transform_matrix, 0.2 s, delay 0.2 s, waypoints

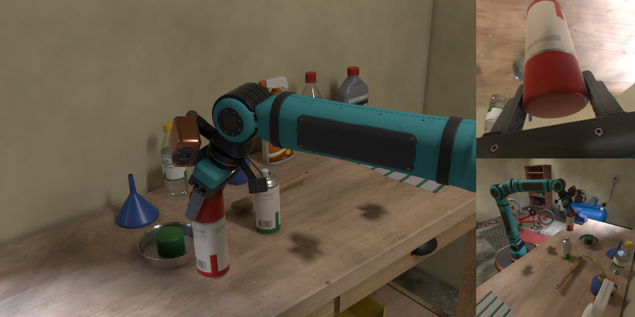R 650 238 216, 43 18 -88, -39 92 0, 65. Camera -91 660 707, 75 -51 -43, -59 -81 -6
matrix: -0.816 -0.385 0.432 0.650 -0.342 0.923 0.177 0.238 -0.467 -0.003 -0.884 0.216; gripper: 0.065

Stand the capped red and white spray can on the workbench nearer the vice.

matrix: -0.804 -0.408 0.432 0.655 -0.359 0.913 0.194 0.304 -0.474 0.000 -0.881 0.171; gripper: 0.051
